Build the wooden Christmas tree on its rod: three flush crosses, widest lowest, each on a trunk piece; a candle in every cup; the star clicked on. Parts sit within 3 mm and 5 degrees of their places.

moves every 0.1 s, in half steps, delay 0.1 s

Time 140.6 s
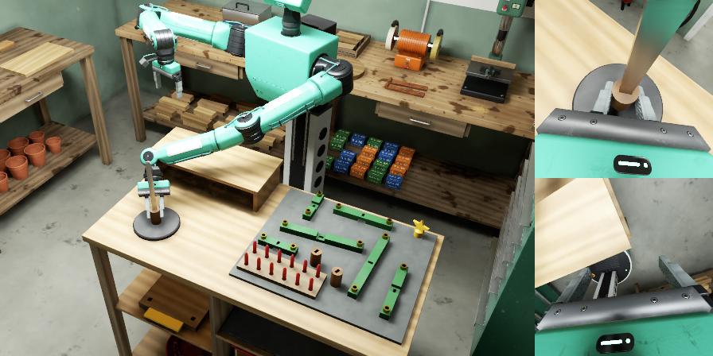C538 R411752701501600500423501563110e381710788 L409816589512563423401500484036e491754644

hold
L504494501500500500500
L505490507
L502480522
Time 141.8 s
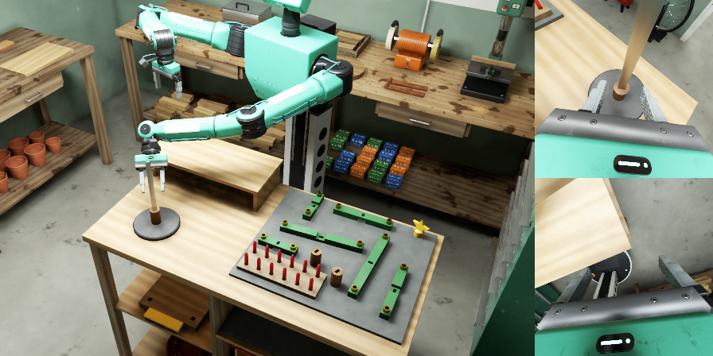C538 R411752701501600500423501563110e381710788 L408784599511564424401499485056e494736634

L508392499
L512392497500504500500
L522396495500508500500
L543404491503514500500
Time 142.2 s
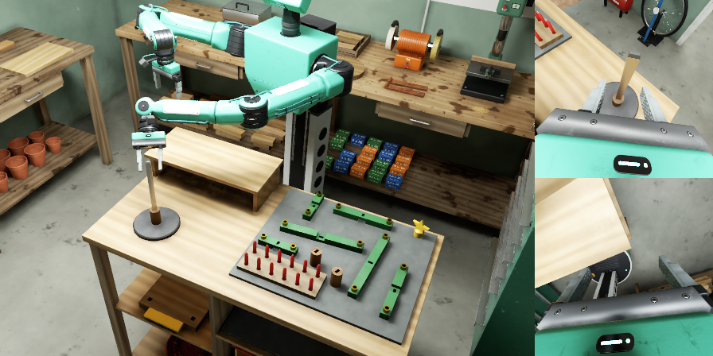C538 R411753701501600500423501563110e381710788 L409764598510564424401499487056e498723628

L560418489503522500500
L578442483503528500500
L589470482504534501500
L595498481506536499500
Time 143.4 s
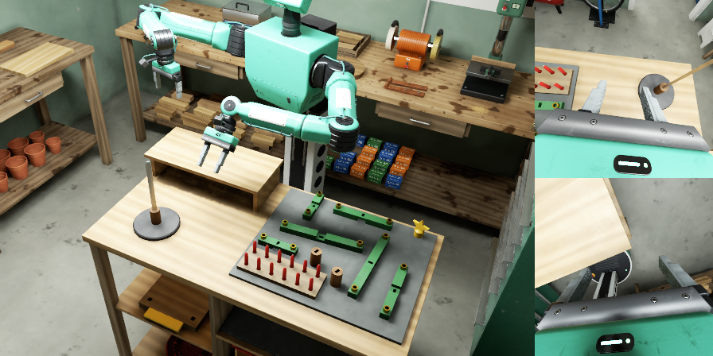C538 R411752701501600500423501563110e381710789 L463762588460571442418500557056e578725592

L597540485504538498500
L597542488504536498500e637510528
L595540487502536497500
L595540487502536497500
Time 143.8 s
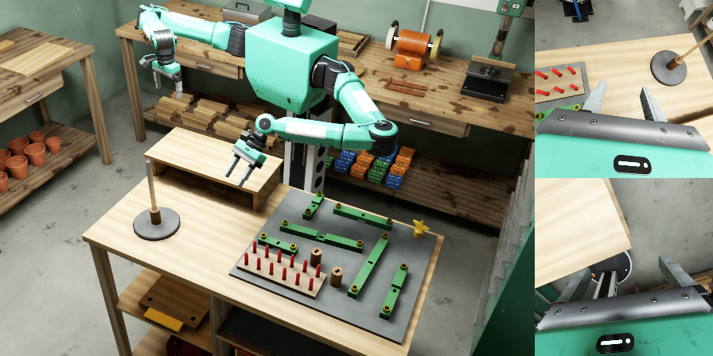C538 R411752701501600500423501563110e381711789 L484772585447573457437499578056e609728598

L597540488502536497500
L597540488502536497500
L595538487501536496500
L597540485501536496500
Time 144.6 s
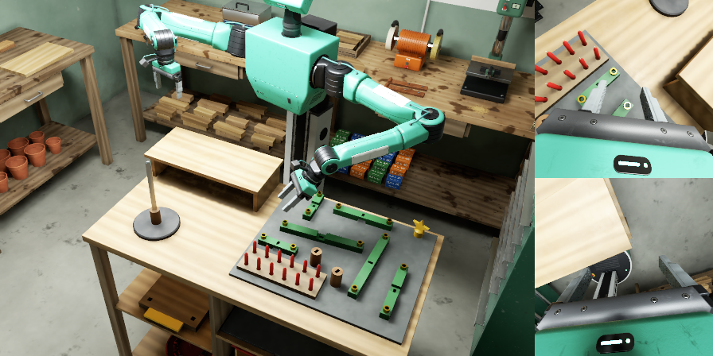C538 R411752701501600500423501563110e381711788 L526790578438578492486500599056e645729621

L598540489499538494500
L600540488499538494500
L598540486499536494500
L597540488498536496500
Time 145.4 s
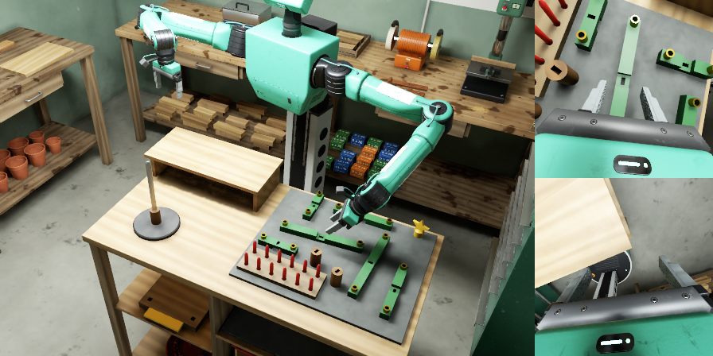C538 R411752700501600500423501563110e381711788 L564810573445581520534500594056e650729627

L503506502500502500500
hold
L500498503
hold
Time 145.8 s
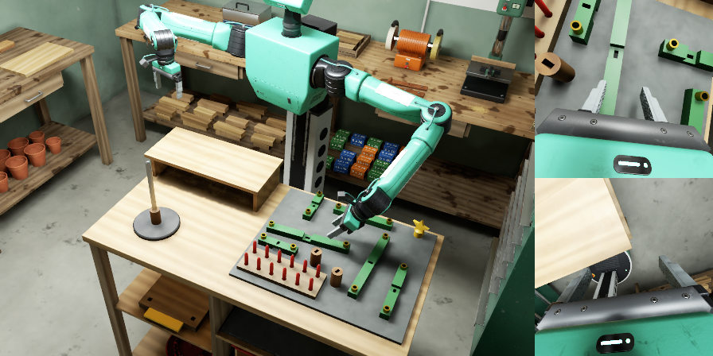C538 R411752701501600500423501563110e381711788 L565811573446581521535499594056e650729626

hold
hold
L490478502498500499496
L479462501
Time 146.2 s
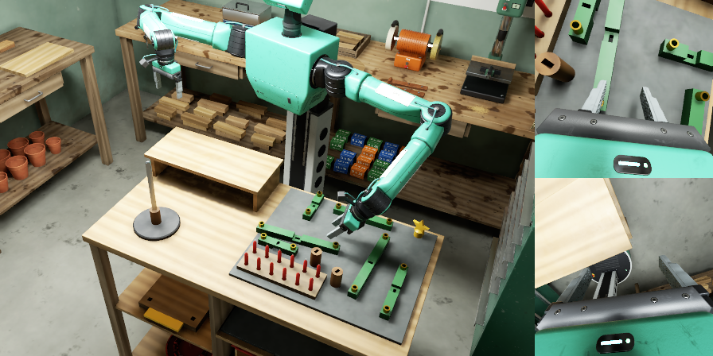C538 R411752700501600500423501563110e381711788 L564810573446581521535500594052e650729626

L453470498500500500500
L428488494e463508457
L417500492500502500500e453508450
L424504493e452508454
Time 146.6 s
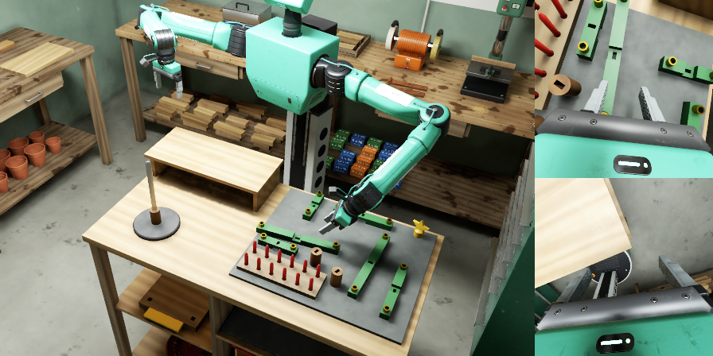C538 R411752701501600500423501563110e381710788 L553806572446582521535499594052e644730620

L453516498
L482526501
L498520503
hold
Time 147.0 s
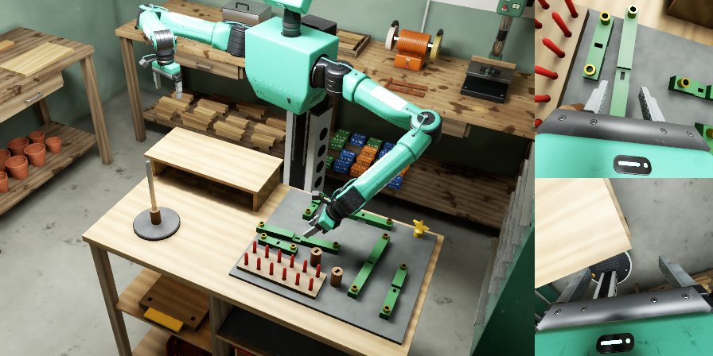C538 R411752701501600500422501563110e381710789 L544811571446582521536499593052e639731616

hold
hold
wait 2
L498496503
hold
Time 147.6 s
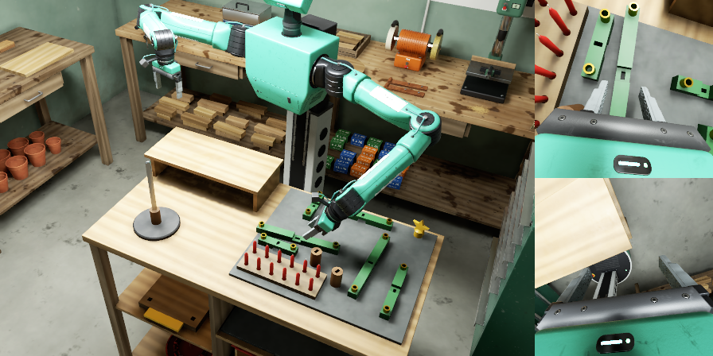C538 R411752701501600500423501563110e381711789 L543811571446582521536499593052e639731616

hold
L500498503
hold
L500500503
L500516503
L502534501
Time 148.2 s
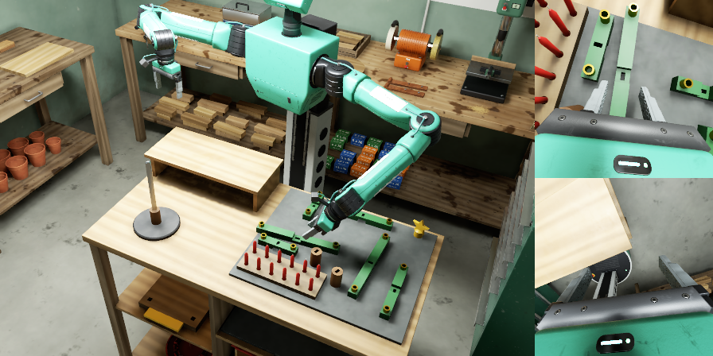C538 R411752701501600500423501563110e381710788 L543813571446582521536499593052e639732615

L500542500
L500540500
L502532501
L500524503
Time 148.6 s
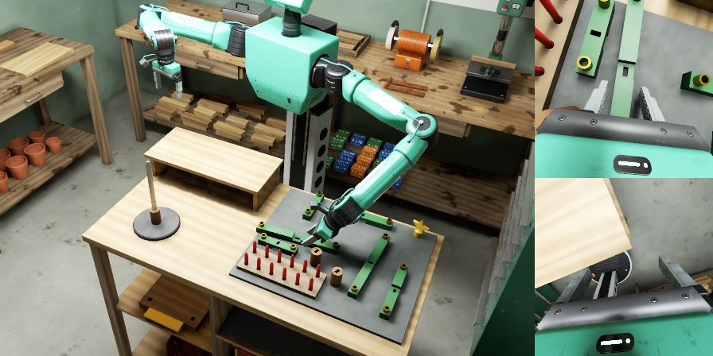C538 R411752700501600500423501563110e381711788 L544822571446581521536499593052e636734613

L500512503
hold
hold
L499496502500500500460
L499498502500500500460
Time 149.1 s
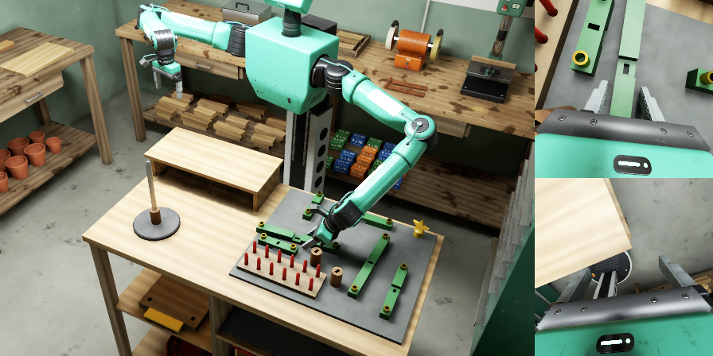C538 R411752701501600500423501563110e381711789 L544823571446581521536499593052e635735613

L500498503499500502460
L500498503499500502469
L500494503
L500470503500500500500
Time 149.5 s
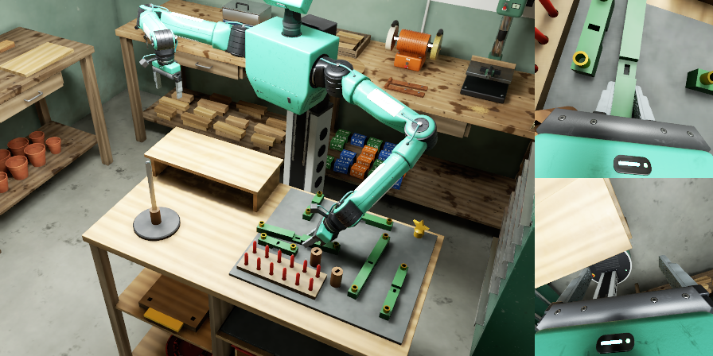C538 R411752700501600500423501563110e381711789 L544822571446581521536500593029e636735613

L499438502
L500412503
L500396503
L498388503
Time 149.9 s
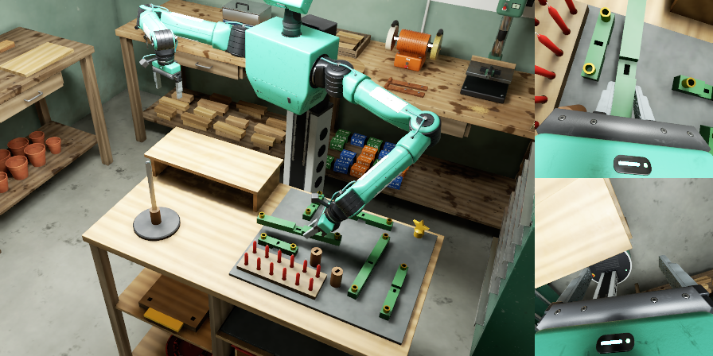C538 R411752701501600500423501563110e381710789 L543803571446582520536500593029e640731617

L495390503
L485392506500498500500
L474394510
L459398513502496501500
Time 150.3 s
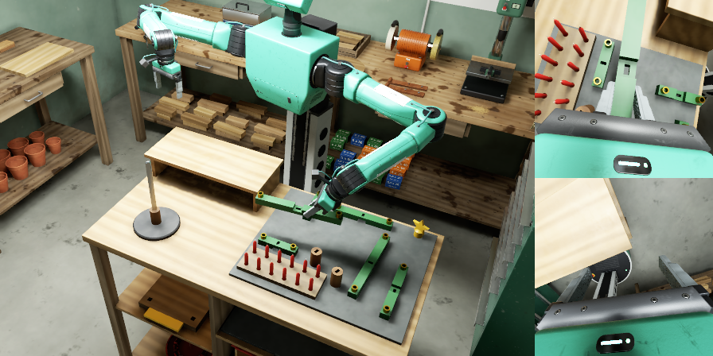C538 R411752700501600500423501563110e381711788 L541783571446582520535500594029e642728619

Re500500497 L443406516502494501500e476484478
L428418519500492500500
L417430523499492502500
L408444526500490503500
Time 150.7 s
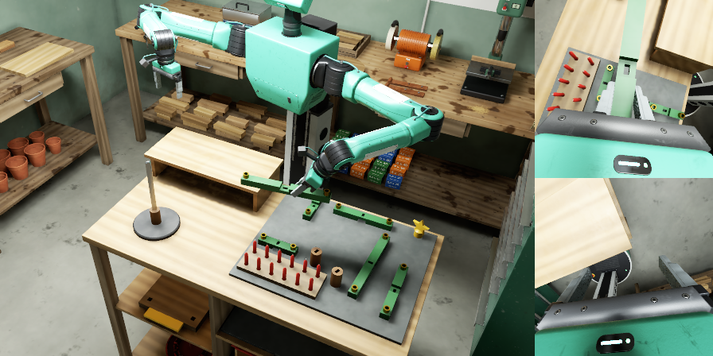C538 R411752700501600500423501563110e381710788 L526765575445582517529500596029e636725613

L403452528502490501500
L402456527500490500500
L400458525499490502500e426478458
L401460528499490502500e423474462
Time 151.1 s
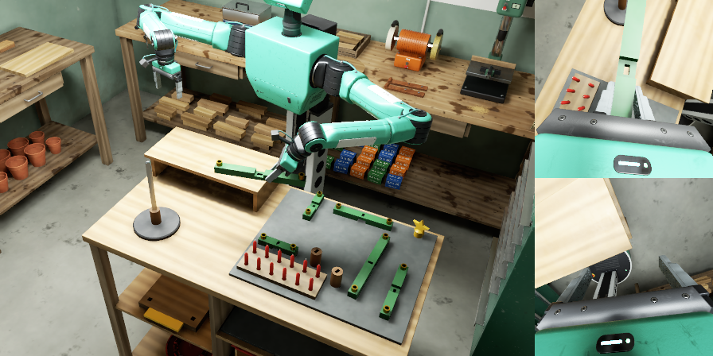C538 R411752700501600500423501563110e381711788 L501755580444582512520500598029e622722604

L401460528499490502500e421474465
L401460528502490501500e414474467
L402462527502488501500e410472472
L402460527499488502500
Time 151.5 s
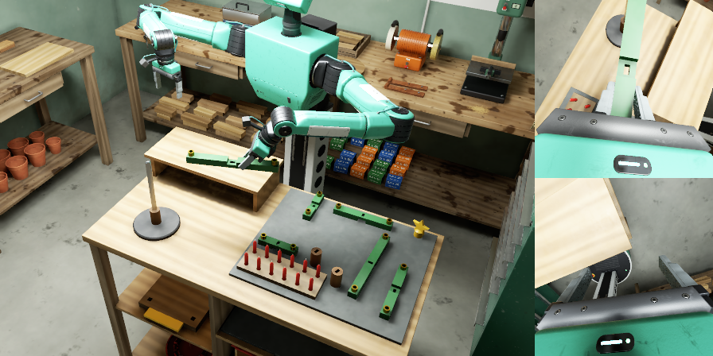C538 R411753701501600500423501563110e381710789 L479747586443582507512499599029e604715597

L402460527499490502500
L401458528499490502500
L402460527499490502500
L402460527499490502500e403464499
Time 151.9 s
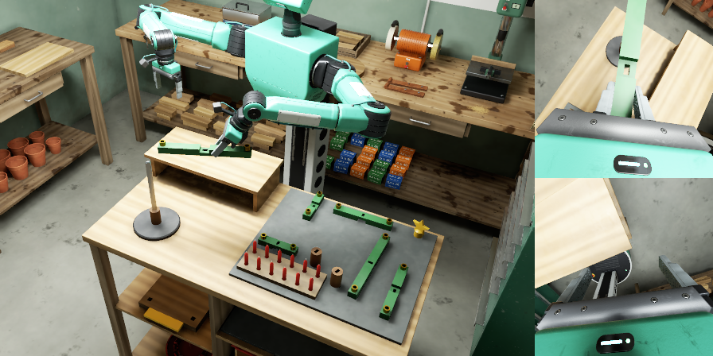C538 R411752701501600500423501563110e381710789 L460740591443582503505500600029e583709594

L402460527500488503500
L403460528499488502500
L405462526499490502500
L403462525500490500500
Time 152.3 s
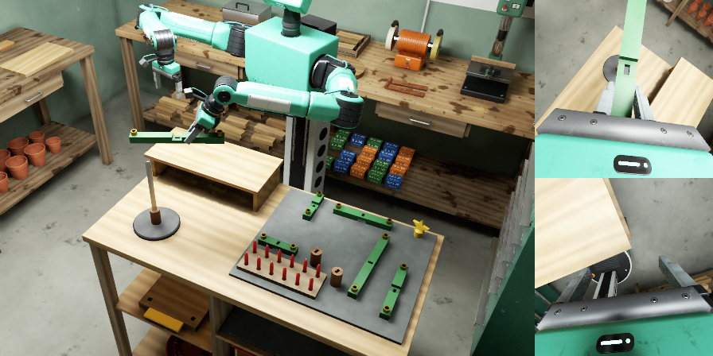C538 R411752701501600500423501563110e381710789 L435731597443582498496500600029e561701597

L404468523500490500500
L412496524499490502500
L425530520499490502500
L456564511500494503500e457522509
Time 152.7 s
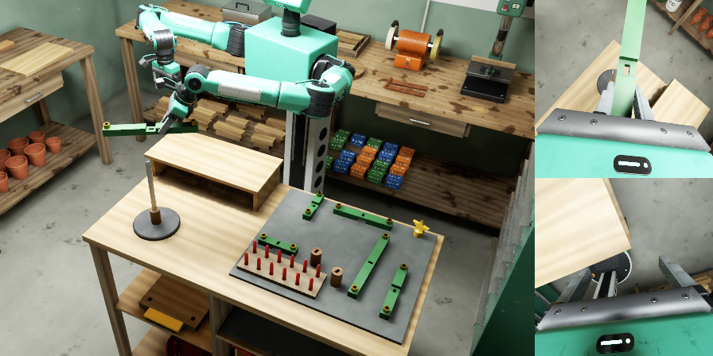C538 R411753701501600500423501563110e381710789 L416733602443582493488500599029e541699602

L486582502
L504578498
L508558499
L507530501
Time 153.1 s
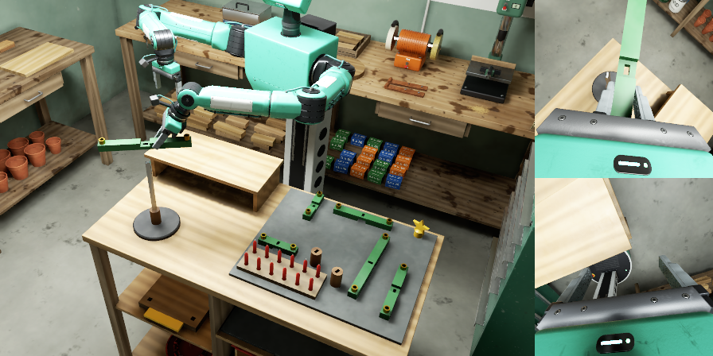C538 R411752701501600500422501563110e381710789 L415748601443582493488500599029e540705601

hold
hold
hold
hold
hold
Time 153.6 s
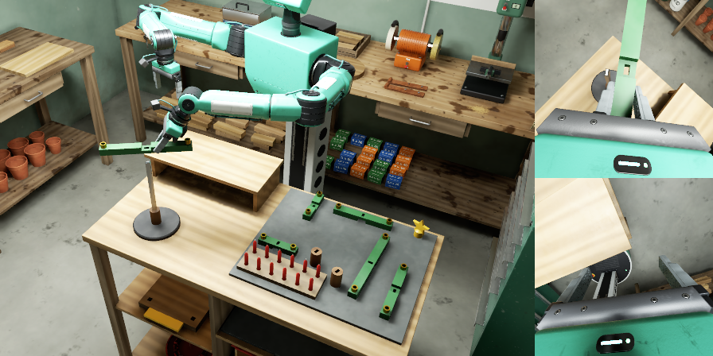C538 R411752701501600500423501563110e381710789 L415749601443582493488500599029e540706601

L506498499
L506498499
L506498499
hold
hold
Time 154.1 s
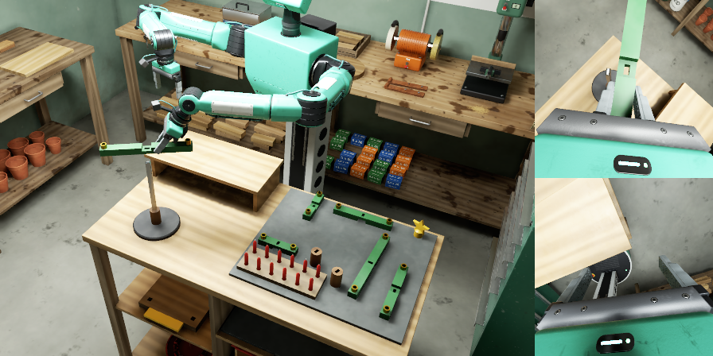C538 R411752701501600500423501563110e381710789 L416749601443582493488500599029e541706601

L508500478
L508504458500498503500
L508514461
L507520475
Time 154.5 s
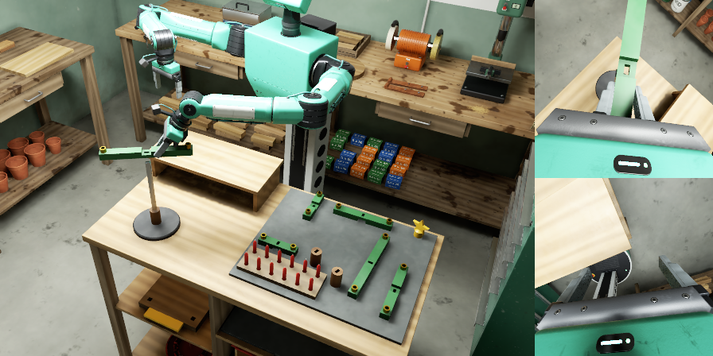C538 R411752701501600500423501563110e381710789 L416751595442581493488499599029e542708600

L506522489
L504520498
L503512502
hold
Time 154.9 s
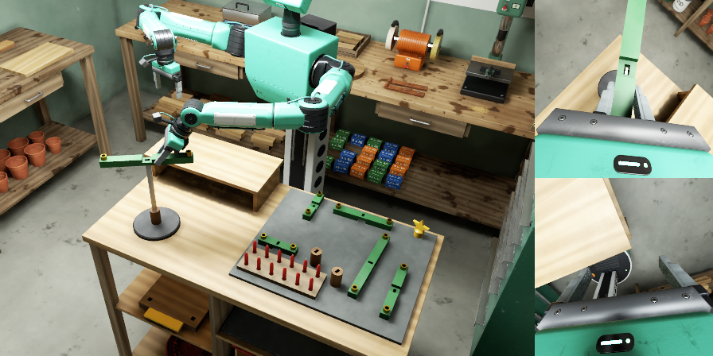C538 R411752701501600500423501563110e381710789 L417756593442581493487499599029e542711599

hold
hold
L504522501
L504548501
L503566500
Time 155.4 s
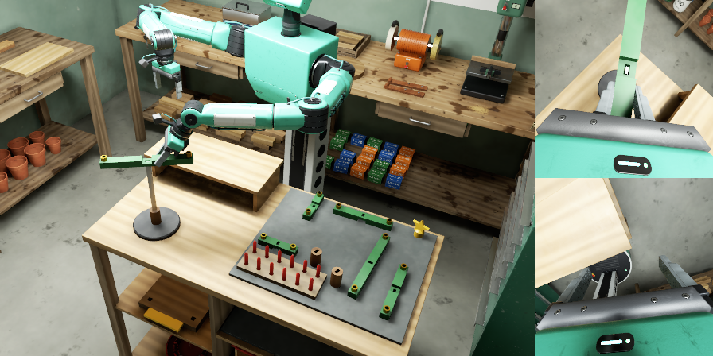C538 R411752701501600500423501563110e381710789 L417759593442581493487500599029e542713599

L503570500
L504572501
L504572501
L504572501e492536501
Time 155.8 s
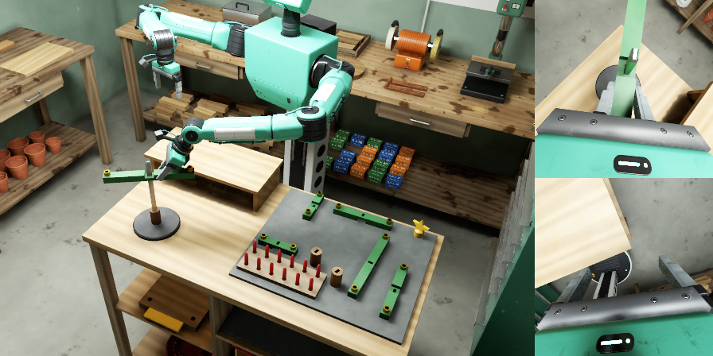C538 R411753701501600500423501563110e381710789 L417775593442581493487500599029e541721598

L503572500e488534503
L503570500
L504572501
L504564501
